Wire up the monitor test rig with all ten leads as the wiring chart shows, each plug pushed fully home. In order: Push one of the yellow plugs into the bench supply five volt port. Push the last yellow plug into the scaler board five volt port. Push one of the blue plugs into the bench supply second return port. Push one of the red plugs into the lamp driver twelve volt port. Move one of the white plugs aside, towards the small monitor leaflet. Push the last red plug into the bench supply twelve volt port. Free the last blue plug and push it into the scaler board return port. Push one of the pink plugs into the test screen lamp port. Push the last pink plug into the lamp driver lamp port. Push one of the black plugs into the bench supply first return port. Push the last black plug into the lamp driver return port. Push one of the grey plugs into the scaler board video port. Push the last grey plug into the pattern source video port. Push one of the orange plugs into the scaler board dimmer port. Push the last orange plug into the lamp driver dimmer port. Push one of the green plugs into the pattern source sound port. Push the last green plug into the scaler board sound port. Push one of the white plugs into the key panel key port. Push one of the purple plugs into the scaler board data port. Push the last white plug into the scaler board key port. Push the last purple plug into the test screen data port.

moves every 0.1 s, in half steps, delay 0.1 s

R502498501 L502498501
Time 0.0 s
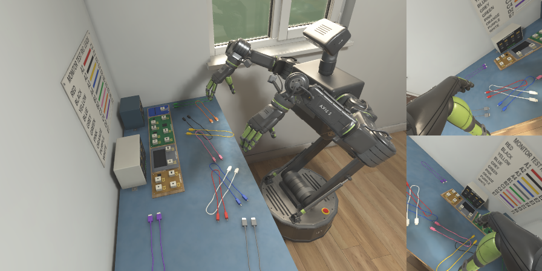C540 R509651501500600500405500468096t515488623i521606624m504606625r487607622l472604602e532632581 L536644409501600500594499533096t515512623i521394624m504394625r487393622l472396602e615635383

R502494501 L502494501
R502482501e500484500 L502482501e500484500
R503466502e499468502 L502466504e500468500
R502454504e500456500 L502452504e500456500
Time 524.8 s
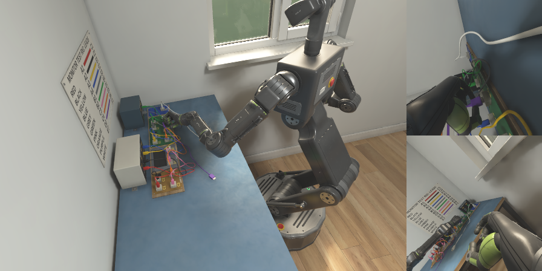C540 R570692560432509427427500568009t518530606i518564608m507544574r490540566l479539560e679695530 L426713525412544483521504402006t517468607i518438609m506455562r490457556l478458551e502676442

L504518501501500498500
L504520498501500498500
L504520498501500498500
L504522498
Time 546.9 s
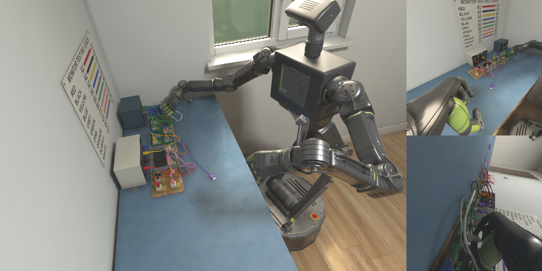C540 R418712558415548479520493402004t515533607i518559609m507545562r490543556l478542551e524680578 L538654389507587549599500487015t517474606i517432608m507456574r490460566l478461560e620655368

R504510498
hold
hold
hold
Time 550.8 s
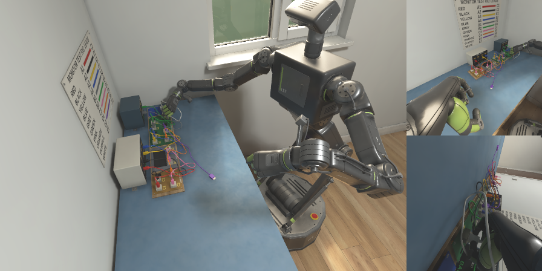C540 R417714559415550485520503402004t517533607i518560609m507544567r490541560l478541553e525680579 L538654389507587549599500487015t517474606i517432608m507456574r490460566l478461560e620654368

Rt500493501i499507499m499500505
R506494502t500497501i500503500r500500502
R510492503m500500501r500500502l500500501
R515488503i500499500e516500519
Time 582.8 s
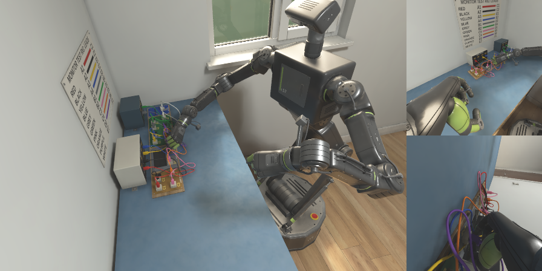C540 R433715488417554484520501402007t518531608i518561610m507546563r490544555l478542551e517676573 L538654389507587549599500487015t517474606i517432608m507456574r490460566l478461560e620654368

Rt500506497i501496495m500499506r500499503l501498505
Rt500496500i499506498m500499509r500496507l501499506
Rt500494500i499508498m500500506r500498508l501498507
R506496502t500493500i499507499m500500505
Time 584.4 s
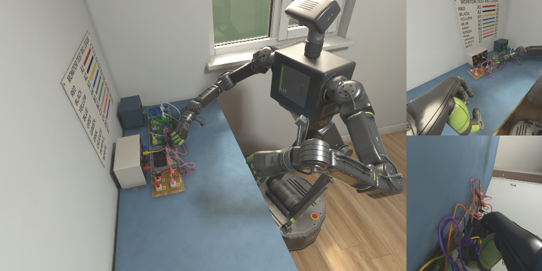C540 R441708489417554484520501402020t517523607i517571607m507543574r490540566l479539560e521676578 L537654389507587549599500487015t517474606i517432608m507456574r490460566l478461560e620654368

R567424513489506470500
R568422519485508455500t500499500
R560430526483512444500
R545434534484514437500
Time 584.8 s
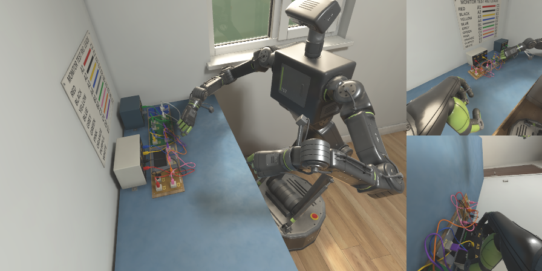C540 R455694492432571482514488402028t516517607i516577607m507543574r490540566l479539560e523672586 L538654389507587549599500487015t517474606i517432608m507456574r490460566l478461560e620654368

R530436541485516435500
R516438546487518435500
R511442547490518434500
R505444548492518435500
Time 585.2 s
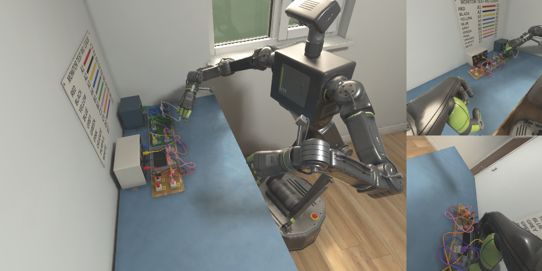C540 R463680502474594479489476404028t516517607i516577607m507543574r490540566l479539560e520660592 L538654389507587549599500487015t517474606i517432608m507456574r490460566l478461560e620654368

R504444550493520437500
R503442551496520436500
R502440556501520437500
R503436561505518437500
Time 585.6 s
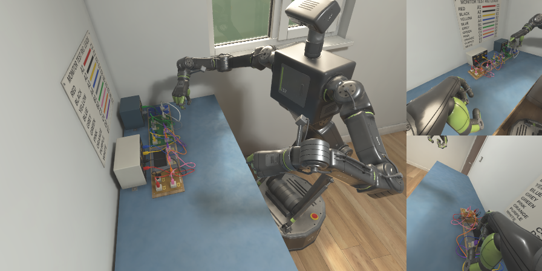C540 R465670511511597477468481407028t516517607i516577607m507543574r490540566l479539560e518655592 L538654389507587549599500487015t517474606i517432608m507456574r490460566l478461560e620654368

R508432565506516443500
R510436561505512459500
R510446551503506478500
R508466530503502490500
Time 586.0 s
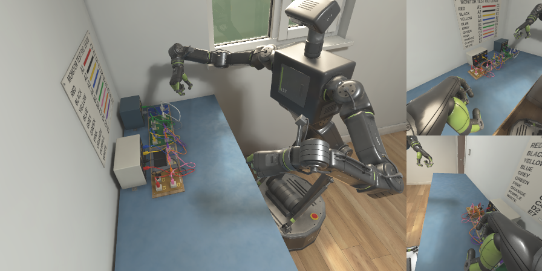C540 R467656524542588476454498411028t516517607i516577607m507543574r490540566l479539560e514649591 L537654389507587549599500487015t517474606i517432608m507456574r490460566l478461560e620654368

hold
hold
hold
R502498501
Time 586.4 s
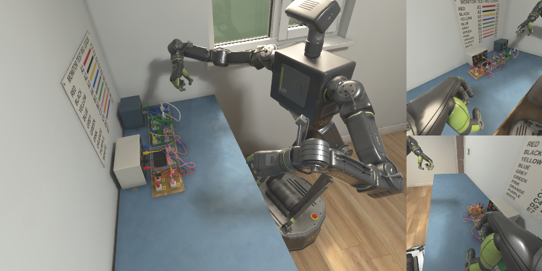C540 R468654527545586477454500411028t516517607i516577607m507543574r490540566l479539560e514647592 L538654389507587549599500487015t517474606i517432608m507456574r490460566l478461560e620654368

hold
hold
hold
hold
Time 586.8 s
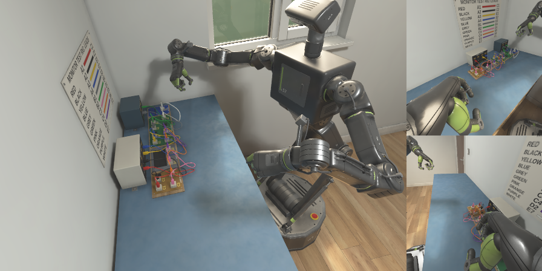C540 R468654527545586477454500411028t516517607i516577607m507543574r490540566l479539560e514647592 L538654389507587549599500487015t517474606i517432608m507456574r490460566l478461560e620654368

hold
hold
hold
hold
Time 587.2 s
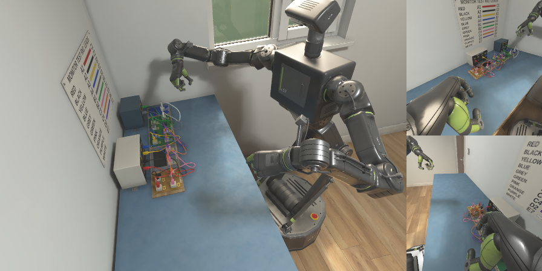C540 R468654527544587477454500411028t516517607i516577607m507543574r490540566l479539560e514647592 L538654389507587549599500487015t517474606i517432608m507456574r490460566l478461560e620654368

hold
hold
hold
hold
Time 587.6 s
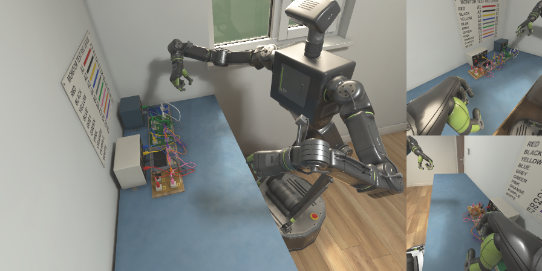C540 R468654527544587477454500411028t516517607i516577607m507543574r490540566l479539560e514647592 L538654389507587549599500487015t517474606i517432608m507456574r490460566l478461560e620654368

done
